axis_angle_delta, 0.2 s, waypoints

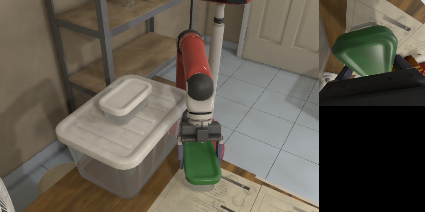R 529 -83 107, 45 -6 -89, 13 99 0, 97. Camera 1093 -298 761, -79 14 -60, 17 98 -1

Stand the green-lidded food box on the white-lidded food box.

position: -0.5 -0.6 5.2; rotation: -0.01 0.01 -1.00 4.0; gripper: 8.7
